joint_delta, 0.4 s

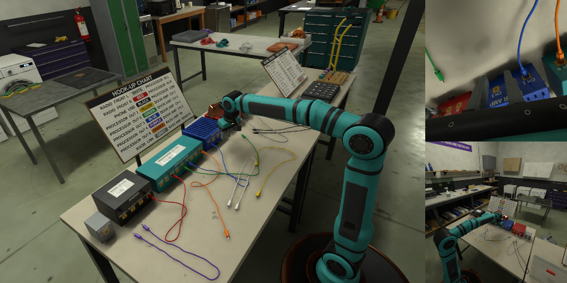R joints 28 1 98 -2 64 9, 654 -318 90, 24 -16 -96, 58 81 1, 28. Base. Camera 362 738 815, 27 -78 -57, -96 -29 -5

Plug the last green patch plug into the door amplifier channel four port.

R609509503502476475500 B500500500
